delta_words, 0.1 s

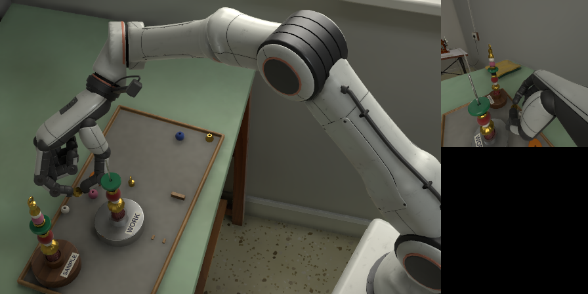R -264 1063 674, 9 81 -57, -95 -11 -30, 3, tips 24 47 155, 26 80 157, 9 62 96, -14 57 86, -30 57 77. Base. Camera 1144, 0 80 59, 100 0 0

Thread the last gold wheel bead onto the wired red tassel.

R right 16 up 38 away 9 cw 8 close 3t501507498i501495498m500500496r499501496l500501497 B500500500
